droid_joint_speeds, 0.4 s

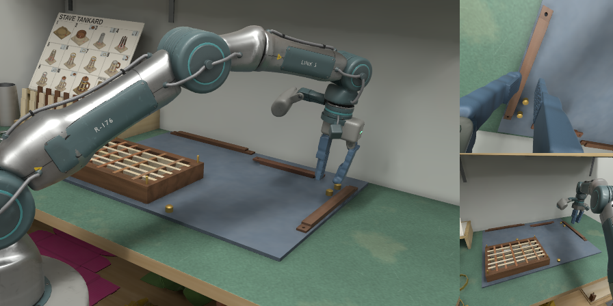R joints 26 53 48 6 82 -32, 684 -291 95, -1 11 -99, -9 99 11, 28. Torso joints 78. Base. Camera -371 -695 506, 80 51 -32, 55 -83 6

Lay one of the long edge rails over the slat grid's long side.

[0.04, 0.11, 0.02, 0.03, -0.12, 0.13, 0.69, 0.000, 0.000, 0.000, 0.000]
